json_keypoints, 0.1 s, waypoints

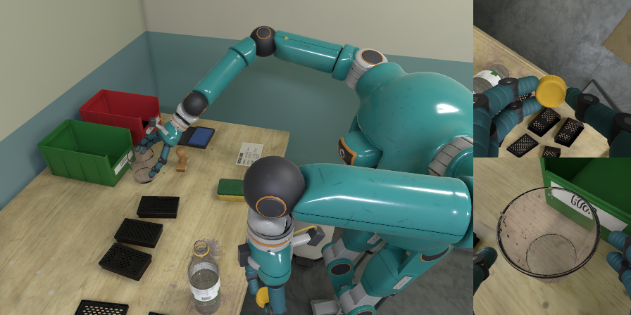R 732 -192 60, 71 22 -67, 31 -95 2, 110, tips 0 -64 145, 12 63 147, -12 64 147. L 486 414 253, 0 0 -100, -15 99 0, 22, tips 0 20 145, 12 -20 146, -12 -17 146. Camera 567 709 778, -10 -77 -63, -99 14 -1
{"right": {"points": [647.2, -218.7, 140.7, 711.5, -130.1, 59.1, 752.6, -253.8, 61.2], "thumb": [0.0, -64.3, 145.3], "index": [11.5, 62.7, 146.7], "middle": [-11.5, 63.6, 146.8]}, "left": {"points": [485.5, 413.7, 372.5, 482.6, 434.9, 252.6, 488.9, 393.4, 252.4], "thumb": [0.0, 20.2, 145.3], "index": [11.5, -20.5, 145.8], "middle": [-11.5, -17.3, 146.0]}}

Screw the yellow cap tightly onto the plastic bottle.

{"right": {"points": [617.1, -214.7, 160.4, 681.4, -126.1, 78.5, 723.2, -250.0, 81.8], "thumb": [0.0, -63.4, 145.1], "index": [11.5, 63.1, 146.6], "middle": [-11.5, 62.7, 146.7]}, "left": {"points": [485.2, 414.8, 372.3, 483.3, 428.2, 252.3, 487.3, 400.8, 252.4], "thumb": [0.0, 6.6, 140.1], "index": [11.5, -11.3, 142.7], "middle": [-11.5, -6.5, 142.1]}}
